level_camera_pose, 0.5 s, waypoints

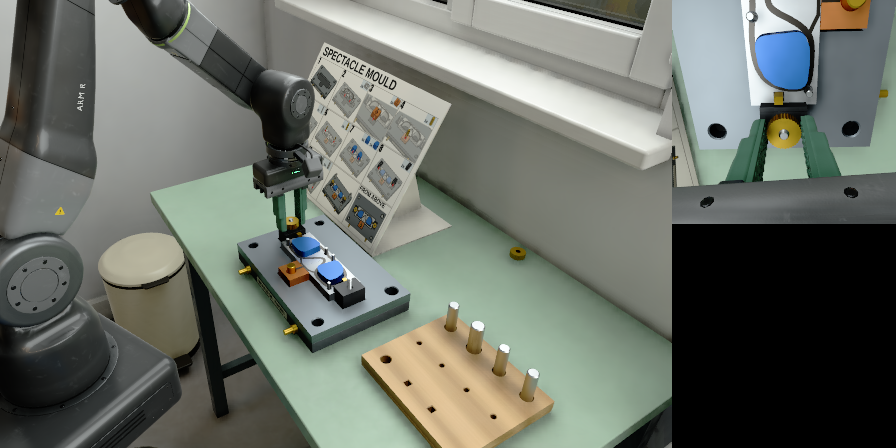R -80 543 823, 0 100 -1, -81 0 -58, 28. Camera 611, 0 56 83, 100 0 0
R480636456500600499419500442028

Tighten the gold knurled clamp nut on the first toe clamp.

R480636456499600500405500530000
